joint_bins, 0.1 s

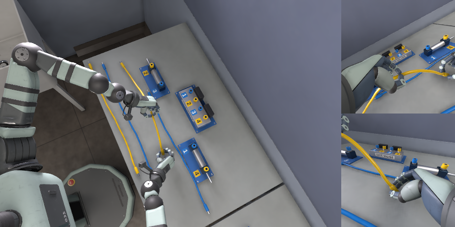R joints 98 25 57 109 12 36 -6, 516 45 32, 6 69 -72, 100 -8 0, 15, tips 13 26 104, 20 54 105, 5 53 105, -9 34 55. L joints 127 56 52 114 37 6 -22, 534 186 136, 2 -44 -90, -100 -5 0, 0, tips 14 -30 92, 16 -44 92, 6 -39 52, -8 -37 47. Torso joints 658. Base. Camera 447 -77 1009, 17 26 -95, 91 -42 5

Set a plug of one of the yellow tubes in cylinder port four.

127 127 128 127 128 128 128 47 128 131 128 128 126 127 128 128 128 128 128 128 128 128 128 128 128 128 128 0 128 128 128 128 128 128 128 128 128 128 128 128 128 128 128 128
